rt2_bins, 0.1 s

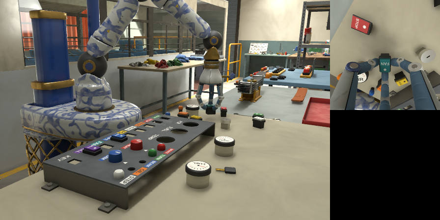R 465 215 60, 0 0 -100, 24 -97 0, 27, tips 0 -22 146, 19 11 146, -17 10 146. Base. Camera 847 -855 322, -46 85 -24, 88 48 1

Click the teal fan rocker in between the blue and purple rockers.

0 125 112 138 126 128 142 233 128 128 128 128 128 128 128 128 128 128 128 128
